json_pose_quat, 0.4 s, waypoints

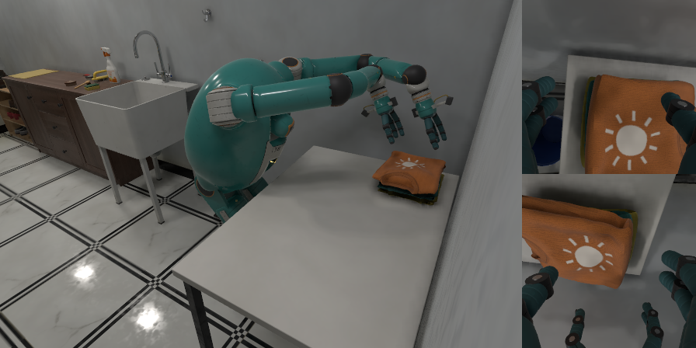R 522 167 918, 48 -20 -86, 9 98 -18, 104, tips 0 -61 146, 12 60 147, -12 60 147. L 659 158 924, 47 -20 -86, -11 -98 17, 107, tips 0 63 146, 12 -61 147, -12 -61 147. Base. Camera 617 -993 1408, -43 75 -50, 88 46 -6
{"right": {"position": [0.522, 0.167, 0.918], "rotation": [0.250, 0.021, 0.963, -0.097], "gripper": 0.104, "thumb": [0.000, -0.061, 0.146], "index": [0.012, 0.060, 0.147], "middle": [-0.012, 0.060, 0.147]}, "left": {"position": [0.659, 0.158, 0.924], "rotation": [0.096, 0.963, -0.033, 0.249], "gripper": 0.107, "thumb": [0.000, 0.063, 0.146], "index": [0.012, -0.061, 0.147], "middle": [-0.012, -0.061, 0.147]}, "base": [0.000, 0.000, 0.000]}

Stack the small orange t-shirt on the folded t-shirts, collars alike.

{"right": {"position": [0.500, 0.149, 0.949], "rotation": [0.253, 0.026, 0.964, -0.078], "gripper": 0.126, "thumb": [0.000, -0.076, 0.146], "index": [0.012, 0.074, 0.146], "middle": [-0.012, 0.074, 0.146]}, "left": {"position": [0.639, 0.170, 0.958], "rotation": [0.074, 0.963, -0.035, 0.257], "gripper": 0.126, "thumb": [0.000, 0.075, 0.146], "index": [0.012, -0.074, 0.147], "middle": [-0.012, -0.074, 0.147]}}
